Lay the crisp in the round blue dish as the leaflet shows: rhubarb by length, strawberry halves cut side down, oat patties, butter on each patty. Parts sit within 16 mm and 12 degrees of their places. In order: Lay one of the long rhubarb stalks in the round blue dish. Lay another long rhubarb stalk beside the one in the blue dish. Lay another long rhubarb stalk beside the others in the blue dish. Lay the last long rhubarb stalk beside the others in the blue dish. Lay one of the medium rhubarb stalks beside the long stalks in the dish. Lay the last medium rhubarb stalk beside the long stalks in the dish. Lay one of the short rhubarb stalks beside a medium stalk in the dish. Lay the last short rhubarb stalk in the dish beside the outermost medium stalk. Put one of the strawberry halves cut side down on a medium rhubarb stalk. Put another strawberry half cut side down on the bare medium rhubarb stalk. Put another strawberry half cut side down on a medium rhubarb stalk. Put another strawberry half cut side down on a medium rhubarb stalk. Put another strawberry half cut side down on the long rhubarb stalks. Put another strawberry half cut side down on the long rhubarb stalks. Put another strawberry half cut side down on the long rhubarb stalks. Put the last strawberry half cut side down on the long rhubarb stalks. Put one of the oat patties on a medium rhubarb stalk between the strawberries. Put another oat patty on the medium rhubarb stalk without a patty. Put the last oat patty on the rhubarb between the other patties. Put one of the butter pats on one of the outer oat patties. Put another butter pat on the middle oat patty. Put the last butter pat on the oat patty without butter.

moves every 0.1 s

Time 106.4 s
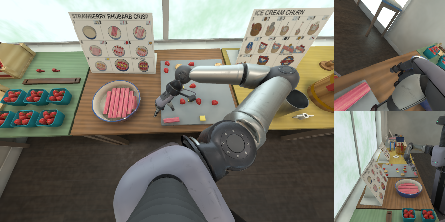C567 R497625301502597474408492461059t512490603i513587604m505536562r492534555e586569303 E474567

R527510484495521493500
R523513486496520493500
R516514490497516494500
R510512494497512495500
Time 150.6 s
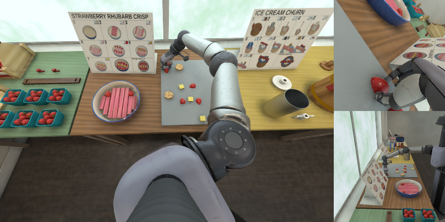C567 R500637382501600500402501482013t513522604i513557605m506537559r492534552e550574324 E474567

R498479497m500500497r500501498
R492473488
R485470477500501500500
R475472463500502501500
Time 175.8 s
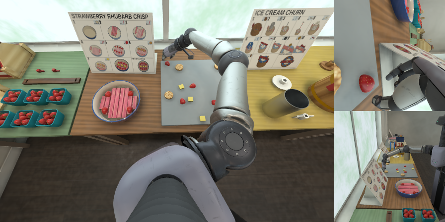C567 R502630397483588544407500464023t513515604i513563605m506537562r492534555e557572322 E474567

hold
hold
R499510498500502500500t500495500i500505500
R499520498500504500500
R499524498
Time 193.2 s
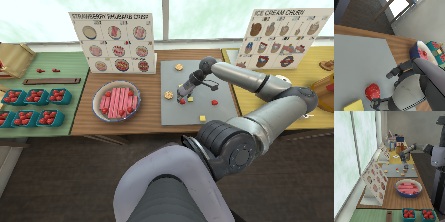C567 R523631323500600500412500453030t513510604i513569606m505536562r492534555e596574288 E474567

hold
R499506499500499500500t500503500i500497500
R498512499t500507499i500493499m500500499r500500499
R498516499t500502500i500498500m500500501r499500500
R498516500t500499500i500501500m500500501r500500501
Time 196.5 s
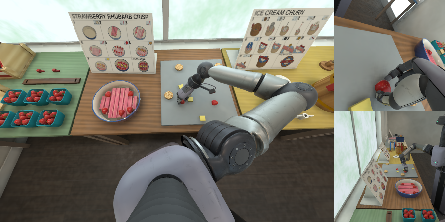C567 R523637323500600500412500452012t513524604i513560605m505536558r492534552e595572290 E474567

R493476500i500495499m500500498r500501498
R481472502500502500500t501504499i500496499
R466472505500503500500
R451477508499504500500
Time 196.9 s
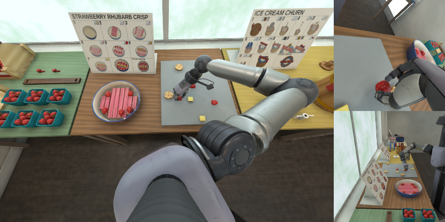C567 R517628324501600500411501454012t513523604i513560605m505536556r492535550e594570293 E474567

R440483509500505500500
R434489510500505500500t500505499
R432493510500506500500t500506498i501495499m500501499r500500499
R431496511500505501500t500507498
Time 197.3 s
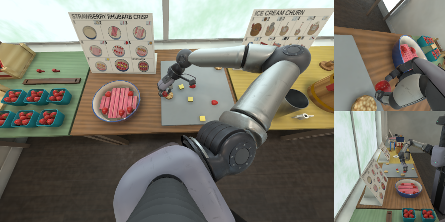C567 R496624327502600500409501459012t513524604i513560605m505537556r492535550e580556308 E474567

R431498511500506501500i500494499
R430500510500505501500t500506499
R430500510500505501500e439493526
R430500510501505501500m500500501r500500501e438498522
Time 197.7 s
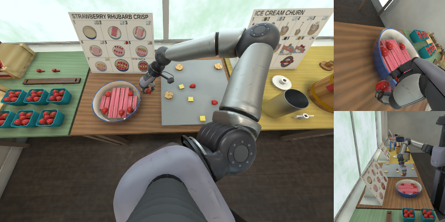C567 R474624331501600499407501464012t513524604i512559605m505537555r492535549e560549319 E474567

R430500510501506501500i501494499
R431500510501506501500
R433500510500506501500
R436499509500505501500
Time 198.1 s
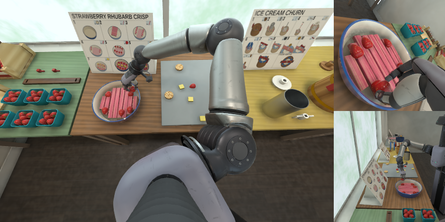C567 R453624335501600499405501470011t513524604i513559605m505537556r492535550e540550324 E474567

R446499508500504501500
R459499506501503501500
R474500503
R486500501
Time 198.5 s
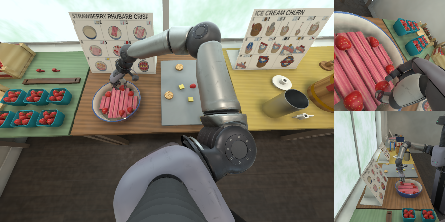C567 R440624337501600499404500473011t513524604i513559605m505537556r492535550e526552324 E474567

hold
Rt500504499i501496500
hold
hold
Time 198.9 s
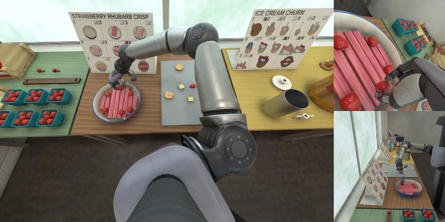C567 R439624337500600500404500473012t513524604i513560606m505537556r492535550e525552324 E474567

R501510499499500501500i500495499
R502521499498499501500
R502528499
R502526499
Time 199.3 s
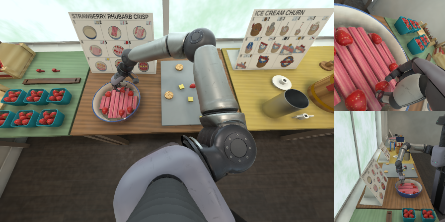C567 R439631337499600498404499472012t513524604i513559605m505537556r492535550e525556325 E474567

R501520498
R500513498
R500506499500500500500
hold
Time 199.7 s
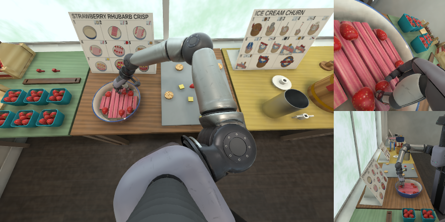C567 R439635337499600498404499472012t513524604i513559605m505537556r492535550e524559325 E474567

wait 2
R500499499t500502500i500498500
R500497499t501500500i500500501
R500494499t500499500i500501500
R499490499t500497500i500502500
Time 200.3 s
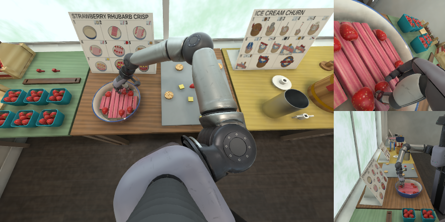C567 R440634337499600498404499472013t513523604i512560606m505537556r492535550e524559325 E474567

R499484499t500496500i500504499
R501479501t499493500m500499503r500499502
R510477511500501500500t499494500m500499504r500499504
R522479522500502500500m500500504r500499504
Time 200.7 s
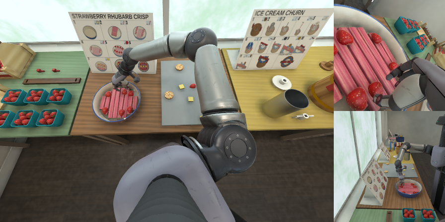C567 R441628339499600497404499472021t513517604i512564605m505536559r492534553e526556325 E474567

R534483534500505500500t500497500m500500503r500500503
R544488540500508500500m500500502
R551492542500511499500t500499500r500500501e539501500
R555495541500513499500
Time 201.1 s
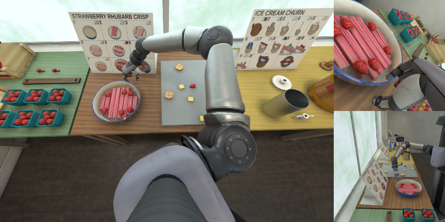C567 R455624352499600497402499481023t513515604i512564605m505536562r492534555e536555325 E474567

R558497538500516499500
R560498534501518499500
R562498528501521499500
R563498522501522499500
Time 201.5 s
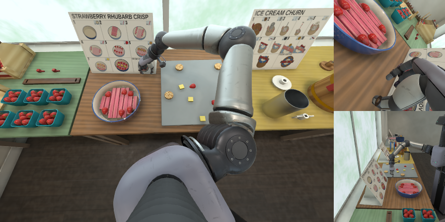C567 R475624363500600498400500502023t513515604i512564605m505536562r492534555e550554323 E474567

R563499516500523499500
R561499510500524499500
R559499505500524499500e545492476
R556499500500524499500e543493474
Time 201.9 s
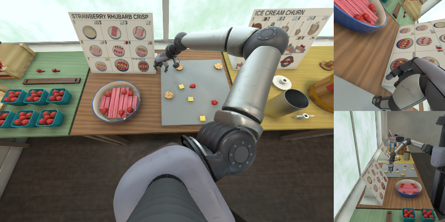C567 R495624367500600499404500529023t513515604i512564605m505536562r492534555e565551316 E474567

R553499496500524500500
R551500492500524500500
R548500489501524499500
R545501487500524499500
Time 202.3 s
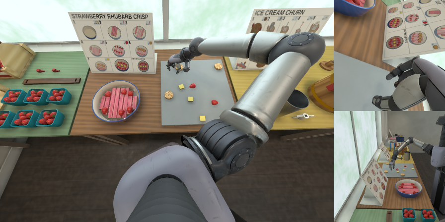C567 R512624364500600499416500554023t513515604i512564605m505536562r492534555e578548307 E474567

R542502485500524499500
R540503484500524500500
R537503484500522499500
R533503484500521499500e469442490
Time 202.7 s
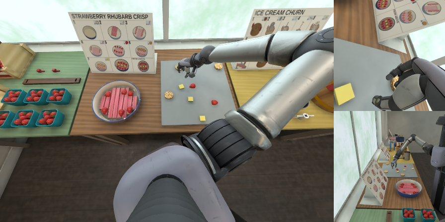C567 R525625360500600500432500574023t513515604i512564605m505536562r492534555e582540299 E474567

R531504484499520499500e433429502
R530504483499520500500e410433509
R530505483500521500500
R528506485501521500500
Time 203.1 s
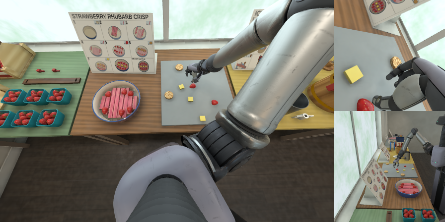C567 R535627354499600498451501587023t513515604i512564605m505536562r492534555e560519300 E474567

R526509486502520499500
R520510490501517499500
R512510493501512499500
hold
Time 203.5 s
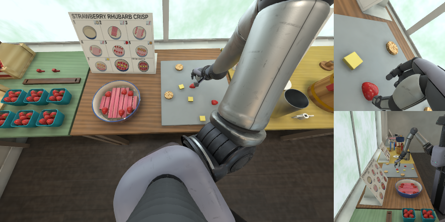C567 R541630351500600500467500594023t513515604i512564605m505536562r492534555e547517303 E474567

R502503498500503499500
hold
hold
hold
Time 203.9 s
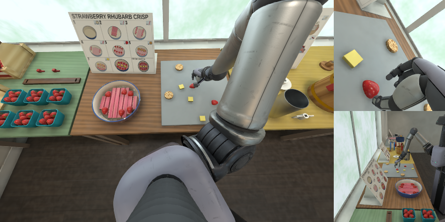C567 R542630351500600500468500595023t513515604i512564605m505536562r492534555e545518304 E474567

R499511499t500495500i500504500
R499521500500499500500
R499524500
R499520500
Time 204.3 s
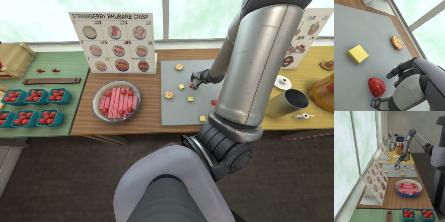C567 R541636351500600500468500595029t512510604i512568605m505537562r492534555e544521308 E474567

hold
R499505499
hold
R500502499500500500500
hold
Ri501501501
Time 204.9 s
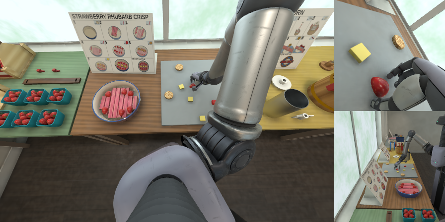C567 R541638351500600500468500595030t513510604i512568605m505537562r492534555e543524310 E474567

hold
Rt500506500i500495500
hold
Ri500495500
Ri500495500
Rt500505500i500495500
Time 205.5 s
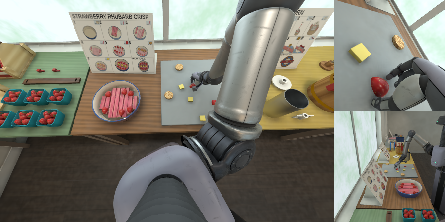C567 R541638351500600501467499595025t512513604i512565605m505536562r492534555e543524310 E474567

Ri500495500
Rt500505500i500494500
Ri501494500
Rt501505500i501493500
Rt501505500i501493500
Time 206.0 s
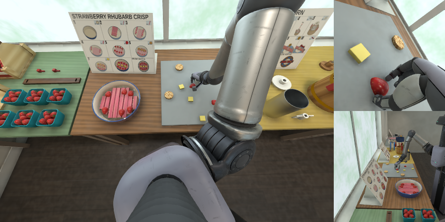C567 R541638352500600501467499595019t512517605i512562606m505536562r492534555e543524310 E474567

Rt500505500i500492500
Rt500505500i501491499
Rt500505500i501490499
Rt500502499i501492498
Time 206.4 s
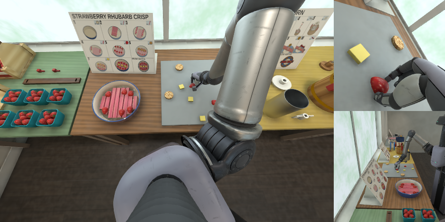C567 R541638352500600501467499595014t513521605i512559606m505536562r492534555e544524310 E474567

Rt500507498i501489497m500500499r500500499
Ri502489497m500500497r500500498
R500501497r500500497
R500497498t500508498m500500497
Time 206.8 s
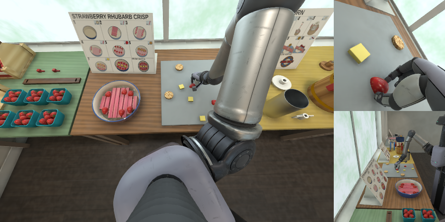C567 R541638352500600501468499595013t513521604i512557606m505537559r492534553e543524310 E474567

R500491498i501491498r500500498
R499483499
R495477497500497500500t501508498m500500498r500501498
R489473495500491500500t501506499i500494499
